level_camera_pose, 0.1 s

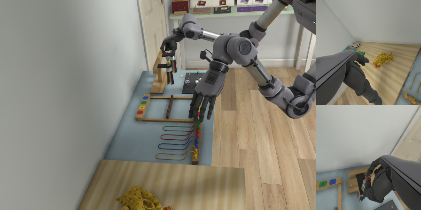R -27 710 1465, -25 93 -26, -65 4 76, 2, tips 15 34 108, 22 57 109, 5 44 63, -12 42 56, -28 40 51. L 87 605 809, -9 100 -1, 61 7 79, 96, tips 15 12 123, 26 -105 124, 5 -106 125, -16 -106 122, -40 -102 103. Base. Camera 934, -7 58 81, 99 11 0
R493678616475593474435504576002t500500500i500500500m500500500r500500500l500500500 L522651452491600499561507579096t500500500i500500500m500500500r500500500l500500500 B500500500

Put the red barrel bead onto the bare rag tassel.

R493678616475593474435504576000t500501500i500498500l500499501
